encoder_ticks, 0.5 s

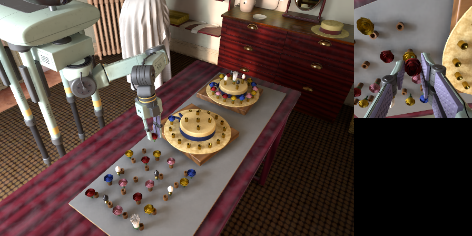R joints -60 99 68 121 -102 -97 -46, 648 -22 939, 16 -5 -98, 29 96 0, 24. Torso joints 596. Base. Camera 1152 -604 1639, -44 64 -63, 82 57 1
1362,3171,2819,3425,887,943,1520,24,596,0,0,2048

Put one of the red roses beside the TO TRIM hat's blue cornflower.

1223,3142,2790,3395,845,922,1904,21,596,0,0,2048
